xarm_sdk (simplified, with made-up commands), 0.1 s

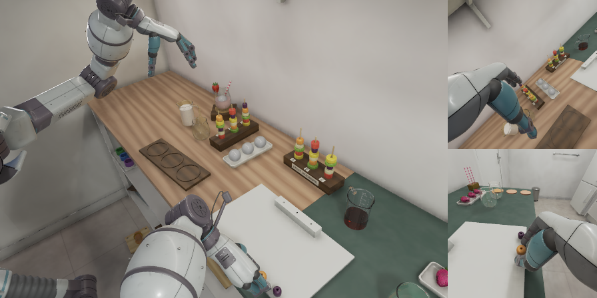R 729 -317 31, 46 5 -88, 10 -100 0, 18, tips 22 31 153, 23 85 155, 9 54 92. L 689 274 398, 0 0 -100, -100 0 0, 119, tips 21 14 152, 30 -130 154, 6 -130 154. Base. Camera 584 -700 756, 19 78 -60, 94 -32 -11
right.set_servo_cartesian([728.8, -316.9, 30.5, 180.0, -27.8, 5.7])
right.set_gripper_position(132)
right.move_thumb(22.0, 31.0, 152.7)
right.move_index(22.5, 85.1, 154.6)
right.move_middle(8.9, 54.5, 92.3)
left.set_servo_cartesian([688.9, 273.8, 398.2, 180.0, 0.0, -90.0])
left.set_gripper_position(850)
left.move_thumb(21.5, 13.7, 151.9)
left.move_index(29.9, -129.6, 153.6)
left.move_middle(5.8, -130.1, 154.5)
base.move(0.0, 0.0, 0.0)

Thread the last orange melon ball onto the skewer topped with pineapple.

right.set_servo_cartesian([728.8, -317.1, 30.5, 180.0, -27.8, 5.7])
right.set_gripper_position(111)
right.move_thumb(21.0, 34.0, 152.6)
right.move_index(22.5, 81.1, 154.6)
right.move_middle(8.9, 54.6, 91.7)
left.set_servo_cartesian([689.0, 273.7, 398.1, 180.0, 0.0, -90.0])
base.move(0.1, 0.0, 0.0)
